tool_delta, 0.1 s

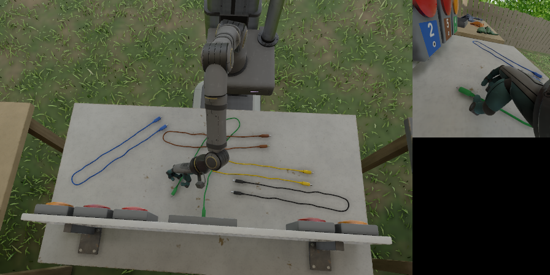R -143 1093 214, -25 85 -47, -88 0 47, 15, tips 14 20 90, 14 59 91, 5 37 62. Base. Camera 1120, -3 94 34, 100 4 0

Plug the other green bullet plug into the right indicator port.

R502500503500500500500t499499500i500499500m500500500 B500500500
